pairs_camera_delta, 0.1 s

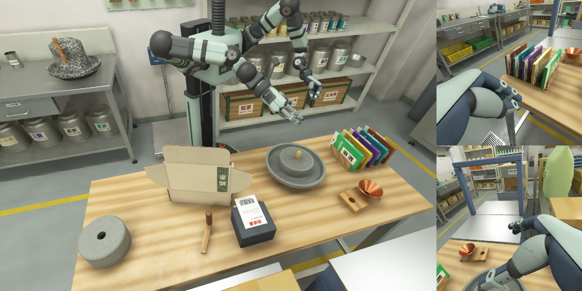R 251 -114 722, 81 37 45, 9 68 -72, 81, tips 13 -11 103, 20 89 104, 6 90 105, -9 34 55. L 480 -240 1110, -19 98 0, -96 -19 20, 0, tips 13 -37 104, 20 -44 106, 5 -42 105, -8 -35 51. Base. Camera 747, 0 -73 -68

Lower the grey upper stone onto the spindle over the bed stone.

R: position x=-9 y=-20 z=-26 rotation rx=+0.1 ry=-1.9 rz=-2.4 thumb thumb_x=+0 thumb_y=+0 thumb_z=+0 index index_x=+0 index_y=+1 index_z=+0 middle middle_x=+0 middle_y=+0 middle_z=+0 ring ring_x=+0 ring_y=+0 ring_z=+0 | L: position x=+0 y=+0 z=+0 thumb thumb_x=+0 thumb_y=-4 thumb_z=-1 index index_x=+0 index_y=+2 index_z=-1 middle middle_x=+0 middle_y=+2 middle_z=-1 ring ring_x=+0 ring_y=+0 ring_z=+0 | base forward=+0 left=+0 turn_left=+0.0
